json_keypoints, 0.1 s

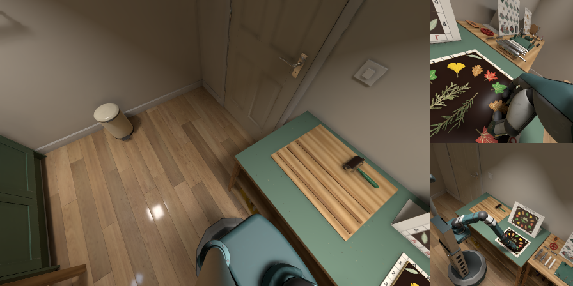R 411 -487 14, 23 14 -96, 21 -97 -9, 22, tips 17 21 106, 17 73 108, 6 43 74. Base. Head 58 60. Camera -25 229 788, 27 42 -87, 85 -53 0
{"arm": {"points": [383.3, -503.4, 129.9, 406.8, -466.6, 16.2, 415.6, -507.6, 12.5], "thumb": [16.7, 21.1, 106.2], "index": [16.5, 73.1, 107.7], "middle": [6.4, 43.3, 73.9]}, "base": [0.0, 0.0, 0.000], "head": [1.012, 1.047]}

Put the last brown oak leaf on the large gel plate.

{"arm": {"points": [383.2, -500.4, 155.3, 403.7, -462.1, 41.0, 414.2, -507.7, 37.2], "thumb": [15.7, 16.1, 107.2], "index": [15.5, 79.1, 107.7], "middle": [6.5, 43.4, 74.1]}, "head": [1.010, 1.047]}
